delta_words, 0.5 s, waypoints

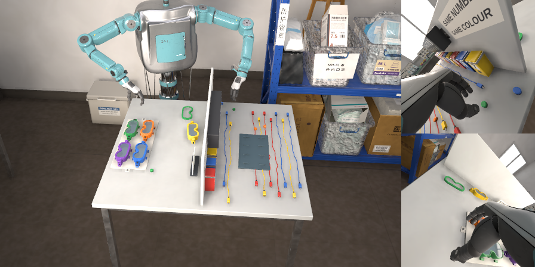R -397 1380 2177, 0 100 0, 90 0 -44, 78, tips 15 0 125, 22 93 126, 4 93 126. L 227 1390 2244, 0 100 0, 44 0 90, 30, tips 15 -25 124, 21 -70 125, 4 -70 125. Base. Camera 1483, 0 60 80, 100 -1 0

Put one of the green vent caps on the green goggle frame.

R right 0 close 1t500501500i500499500m500500500 L left 4 down 70 near 9 cw 1 open 1t500499500i500501500m500501500 B500500500
